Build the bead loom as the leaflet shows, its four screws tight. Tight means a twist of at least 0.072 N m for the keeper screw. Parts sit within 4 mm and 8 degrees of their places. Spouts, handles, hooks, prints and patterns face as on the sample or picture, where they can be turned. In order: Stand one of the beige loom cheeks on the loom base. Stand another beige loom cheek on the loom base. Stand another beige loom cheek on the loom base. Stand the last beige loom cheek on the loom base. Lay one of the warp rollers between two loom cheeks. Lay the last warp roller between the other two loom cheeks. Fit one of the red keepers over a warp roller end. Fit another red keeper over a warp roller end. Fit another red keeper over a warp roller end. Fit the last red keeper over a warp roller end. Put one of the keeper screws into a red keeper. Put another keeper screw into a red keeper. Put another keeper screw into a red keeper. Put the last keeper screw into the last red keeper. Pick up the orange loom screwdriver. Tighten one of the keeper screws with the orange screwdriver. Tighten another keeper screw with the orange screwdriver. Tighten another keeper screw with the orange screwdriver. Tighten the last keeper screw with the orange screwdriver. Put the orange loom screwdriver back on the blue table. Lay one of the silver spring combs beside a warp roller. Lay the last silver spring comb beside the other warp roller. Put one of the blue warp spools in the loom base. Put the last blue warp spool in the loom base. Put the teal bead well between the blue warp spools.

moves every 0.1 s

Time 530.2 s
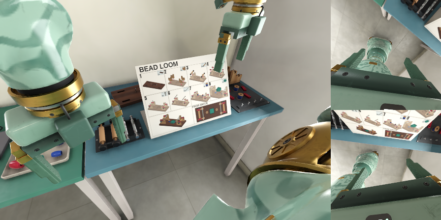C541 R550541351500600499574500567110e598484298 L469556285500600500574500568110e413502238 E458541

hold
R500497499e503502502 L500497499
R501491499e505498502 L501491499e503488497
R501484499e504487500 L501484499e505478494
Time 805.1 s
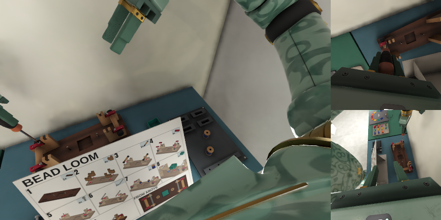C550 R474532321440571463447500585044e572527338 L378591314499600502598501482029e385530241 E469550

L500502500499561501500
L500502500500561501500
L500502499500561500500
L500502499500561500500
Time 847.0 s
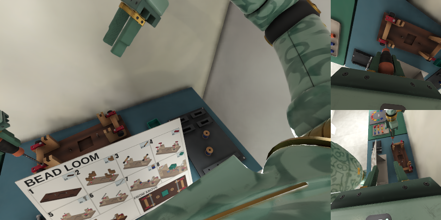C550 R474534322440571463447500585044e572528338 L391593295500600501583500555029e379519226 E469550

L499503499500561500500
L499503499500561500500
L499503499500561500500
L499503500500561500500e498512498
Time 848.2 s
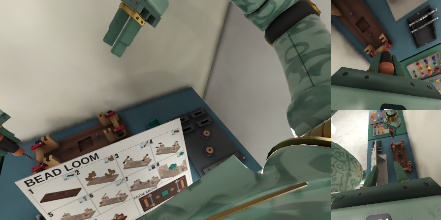C550 R474534322440571463447500585044e572528338 L391593295500600500460500409029e377534223 E469550

L500503499501561500500
L500503499500561500500
L500503499500561500500
L500503499500561500500
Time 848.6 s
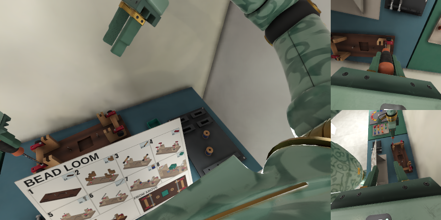C550 R474534322440571463447500585044e572528338 L391593294500600500404500471029e377538223 E469550

L499503499500560499500
L499503499500556499500
L499503499500537500500
L500502499500516500500
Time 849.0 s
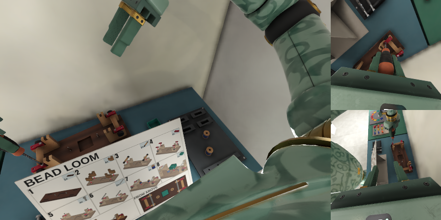C550 R474534322440571463447500585044e572528338 L391593294500600500409500542029e377542223 E469550

hold
hold
L500499499
L500496499500497500500
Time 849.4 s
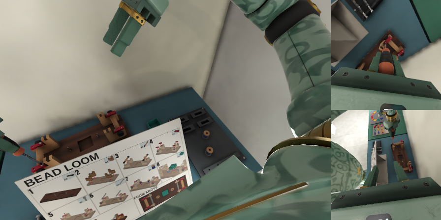C550 R474534322440571463447500585044e572528338 L391593294500600500410500544029e377543223 E469550

L500495499500477500500
L500496499500455500500
L500498500500443501500e499485500
L500499500500441501500
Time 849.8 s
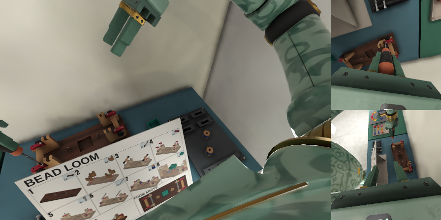C550 R474534322440571463447500585044e572528338 L391592294501600500400501503029e377539223 E469550

L500499500500440500500
L500500499500440500500
L500499500500441500500
L500499500500441500500
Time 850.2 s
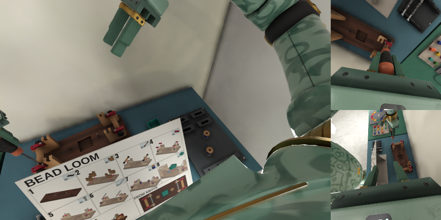C550 R474534322440571463447500585044e572528338 L391592294500600501440500420029e377534223 E469550

L500499500500441500500
L500499499499440500500e501485502
L500499499499440500500
L500499500500441501500
